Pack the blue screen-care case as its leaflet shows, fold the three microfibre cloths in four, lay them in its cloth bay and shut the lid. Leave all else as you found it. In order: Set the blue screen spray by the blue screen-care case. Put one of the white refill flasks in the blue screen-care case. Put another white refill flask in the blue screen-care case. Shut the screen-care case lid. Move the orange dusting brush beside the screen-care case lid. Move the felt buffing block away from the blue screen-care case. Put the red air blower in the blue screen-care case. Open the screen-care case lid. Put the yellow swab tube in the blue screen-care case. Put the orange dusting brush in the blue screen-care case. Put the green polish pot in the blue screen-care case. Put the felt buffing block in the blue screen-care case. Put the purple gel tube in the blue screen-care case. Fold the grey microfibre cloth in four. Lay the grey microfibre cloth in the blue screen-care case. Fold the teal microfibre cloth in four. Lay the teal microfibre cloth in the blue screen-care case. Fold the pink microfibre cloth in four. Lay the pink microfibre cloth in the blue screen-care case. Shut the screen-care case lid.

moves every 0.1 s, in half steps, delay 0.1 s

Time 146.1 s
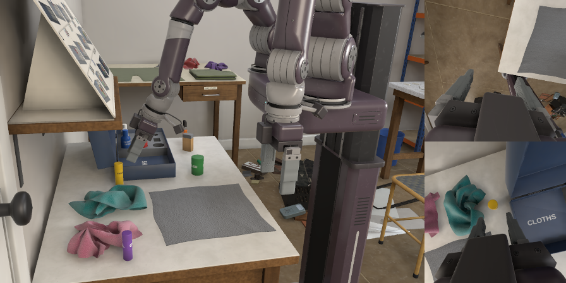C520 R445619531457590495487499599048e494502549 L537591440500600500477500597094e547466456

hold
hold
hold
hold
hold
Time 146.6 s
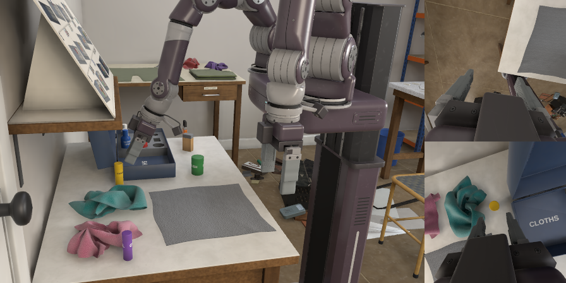C520 R445619531457590494487500599048e494504549 L537591440500600500477500597094e547466456

R500498502
hold
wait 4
R490510500500500500497
R477522499500500500496
R473528498
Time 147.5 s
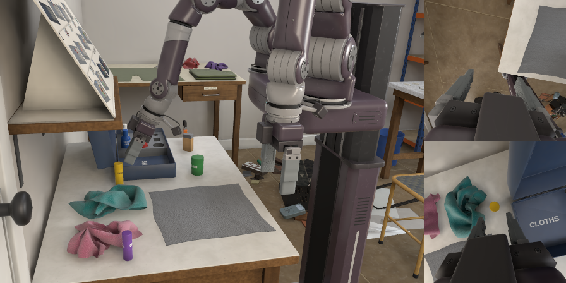C520 R444620530457590494487500599045e493505549 L537591440500600500477500597094e547466456

R475528497
R479524498
R484522500
R488520501498500500497
R490518500
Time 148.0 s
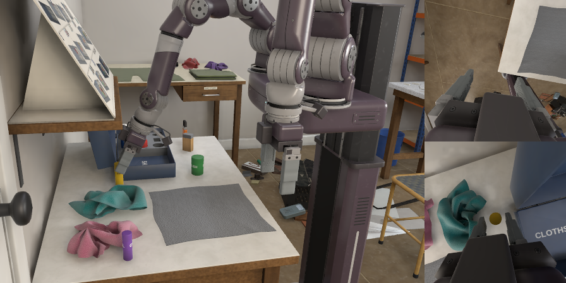C520 R437628530457590495487500599044e488513548 L537591440500600500477500597094e547466456

R496512501
hold
hold
hold
hold
hold
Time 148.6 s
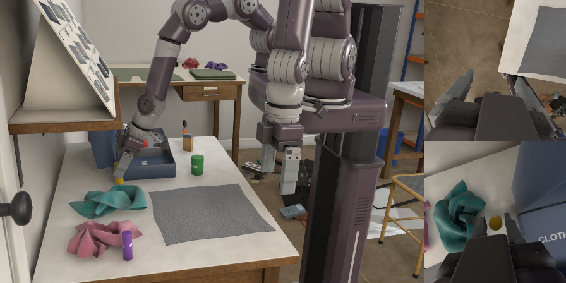C520 R436631529457590494487500599041e487516548 L537591440500600500477500597094e547466456

R498498502
R499498504
hold
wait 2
R500498502500500500497
hold
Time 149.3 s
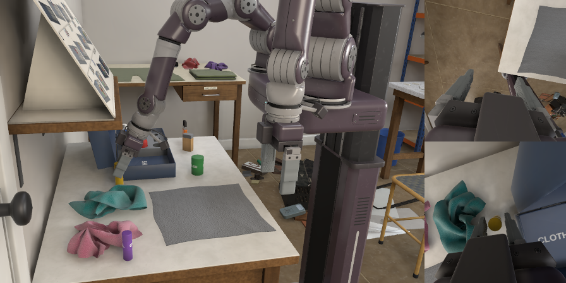C520 R435631530457590494487500599041e487516548 L537591440500600500477500597094e547466456

R502500502500500500497
R502500502500500500497
R502498502500500500497
R502498502500500500497
R502498502500500500497
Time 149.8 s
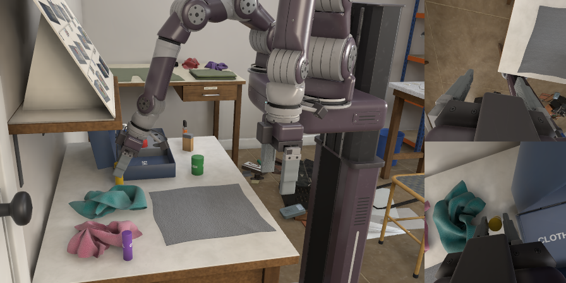C520 R435631529457590494487500599032e487516548 L537591440500600500477500597094e547466456

R501498504500500500497
R501498504500500500497
R500498502500500500497
hold
R502498502498500500497
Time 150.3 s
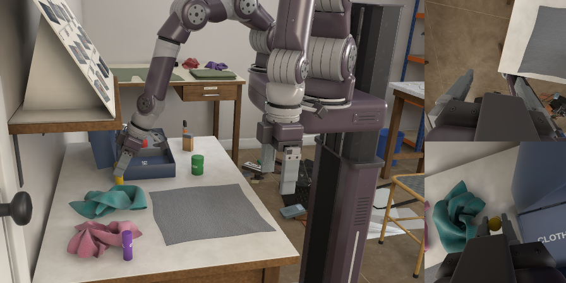C520 R435631530457590494487500599028e486516548 L537591440500600500477500597094e547466456

hold
hold
hold
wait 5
R511482504
R522466507
